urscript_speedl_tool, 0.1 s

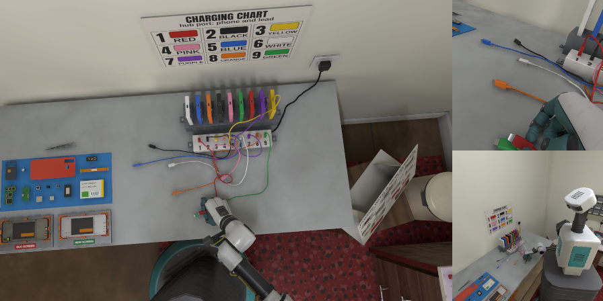R -93 1261 -11, -45 89 -11, -29 -3 96, 0, tips 18 35 106, 18 58 107, 7 44 65, -10 42 58, -21 41 52. Base. Camera 2091, -1 99 17, 100 1 0

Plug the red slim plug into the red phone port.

speedl(in_tool([0.041, 0.000, 0.021, 0.23, 0.03, -0.46]), a=5)
rq_move(254)
set_thumb([0.000, 0.000, 0.000])
set_index([0.000, 0.000, 0.000])
set_middle([0.000, 0.000, 0.000])
set_ring([0.000, 0.000, 0.000])
set_little([0.000, 0.000, 0.000])
set_base([0.000, 0.000, 0.00])
